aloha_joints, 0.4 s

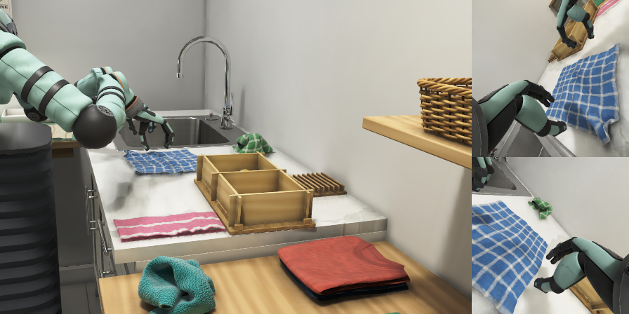R joints 45 36 -59 120 52 -112 112, 435 -80 83, 11 0 -99, 99 0 11, 41, tips 13 13 104, 18 66 105, 3 66 105. L joints 15 29 -24 124 49 -82 32, 430 122 82, 22 -8 -97, -80 55 -23, 41, tips 12 -13 104, 18 -66 105, 4 -66 105. Torso joints 361. Base. Camera 167 -1450 443, 33 90 -27, 94 -34 3
[0.268, 0.509, -0.417, 2.157, 0.863, -1.439, 0.562, 0.51, 0.012, -0.013, 0.104, 0.018, -0.066, 0.105, 0.004, -0.066, 0.105, 0.793, 0.635, -1.023, 2.092, 0.901, -1.959, 1.958, 0.51, 0.013, 0.013, 0.104, 0.018, 0.066, 0.105, 0.003, 0.066, 0.105, 0.361, 0.000, 0.000, 0.000]

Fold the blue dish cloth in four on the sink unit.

[0.299, 0.372, -0.428, 2.090, 0.731, -1.636, 0.806, 0.52, 0.013, -0.012, 0.104, 0.018, -0.066, 0.105, 0.004, -0.066, 0.105, 0.816, 0.618, -1.024, 1.989, 0.902, -1.869, 1.891, 0.52, 0.013, 0.012, 0.104, 0.018, 0.066, 0.105, 0.003, 0.066, 0.105, 0.361, 0.000, 0.000, 0.000]
